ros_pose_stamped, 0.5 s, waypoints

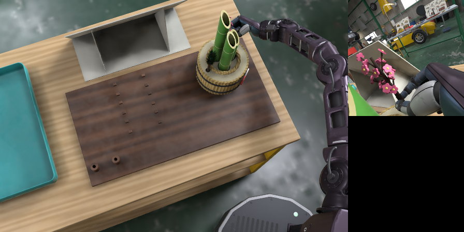R 416 -640 170, 75 55 -36, 58 -81 -2, 0, tips 13 31 104, 13 47 105, 5 38 53, -9 36 47, -18 35 43. Base. Camera 457 68 1354, 6 -31 -95, -98 -21 1
pose: {position: {x: 0.4156, y: -0.6402, z: 0.1698}, orientation: {x: -0.788, y: -0.246, z: -0.534, w: 0.183}}
gripper: {position: 0.0000}
thumb: {thumb_x: 0.0132, thumb_y: 0.0306, thumb_z: 0.1039}
index: {index_x: 0.0135, index_y: 0.0474, index_z: 0.1049}
middle: {middle_x: 0.0054, middle_y: 0.0379, middle_z: 0.0526}
ring: {ring_x: -0.0086, ring_y: 0.0360, ring_z: 0.0466}
little: {little_x: -0.0182, little_y: 0.0350, little_z: 0.0425}
base: {forward: 0.0000, left: 0.0000, turn_left: 0.000}

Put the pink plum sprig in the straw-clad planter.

pose: {position: {x: 0.4154, y: -0.6401, z: 0.1629}, orientation: {x: -0.789, y: -0.246, z: -0.533, w: 0.182}}
gripper: {position: 0.0045}
thumb: {thumb_x: 0.0131, thumb_y: 0.0260, thumb_z: 0.1039}
index: {index_x: 0.0129, index_y: 0.0521, index_z: 0.1050}
middle: {middle_x: 0.0054, middle_y: 0.0379, middle_z: 0.0525}
ring: {ring_x: -0.0087, ring_y: 0.0362, ring_z: 0.0463}
little: {little_x: -0.0179, little_y: 0.0350, little_z: 0.0425}
base: {forward: 0.0001, left: 0.0000, turn_left: 0.000}
